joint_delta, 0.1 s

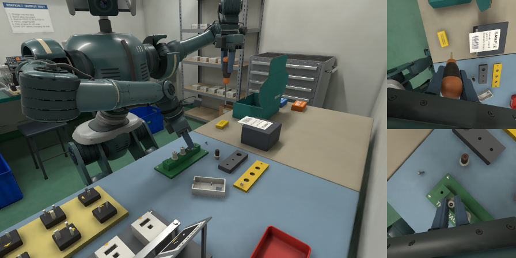R joints 92 16 -103 119 -113 62 52, 350 62 52, 21 33 -92, 85 -53 0, 12. L joints 138 71 -108 120 -62 106 120, 331 304 270, 0 -1 -100, 94 -34 0, 29. Torso joints 345. Base. Camera 775 -405 413, -59 68 -43, 76 65 -1

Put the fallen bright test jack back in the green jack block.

R499500499500499500500518 L500500500500500500500471 B500500500
